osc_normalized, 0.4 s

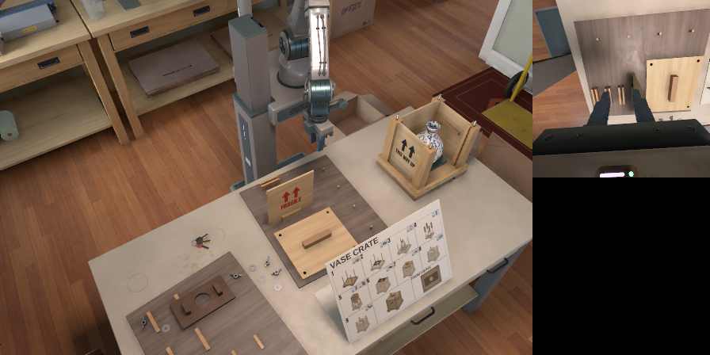R -132 -420 285, 0 1 -100, -4 -100 -1, 34. Base. Camera -756 -1257 1361, 29 57 -77, 86 -51 -5

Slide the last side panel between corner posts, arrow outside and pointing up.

[-0.548, -0.138, -0.010, 0.000, 0.000, 0.000, 0.39, 0.000, 0.000, 0.000]
